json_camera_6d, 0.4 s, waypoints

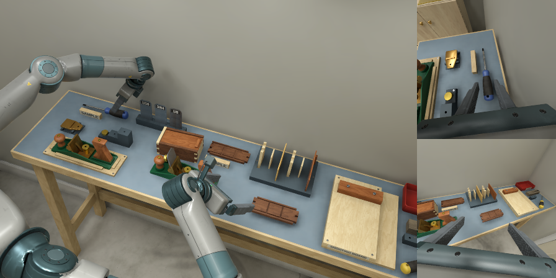R 69 154 1195, 52 12 84, 67 55 -49, 128. L -370 -138 1691, -52 46 72, 34 -66 66, 44. Base. Camera 1200, 4 -69 -72
{"right": {"position": [0.069, 0.154, 1.195], "rotation": [0.530, -0.823, -0.207, 0.669, 0.555, -0.494], "gripper": 0.128}, "left": {"position": [-0.370, -0.138, 1.691], "rotation": [-0.784, -0.592, -0.184, 0.345, -0.663, 0.665], "gripper": 0.044}, "base": [0.000, 0.000, 0.000]}

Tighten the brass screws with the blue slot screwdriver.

{"right": {"position": [0.069, 0.155, 1.194], "rotation": [0.529, -0.823, -0.206, 0.669, 0.555, -0.494], "gripper": 0.128}, "left": {"position": [-0.371, -0.137, 1.694], "rotation": [-0.784, -0.590, -0.192, 0.341, -0.668, 0.661], "gripper": 0.044}, "base": [0.000, 0.000, 0.000]}
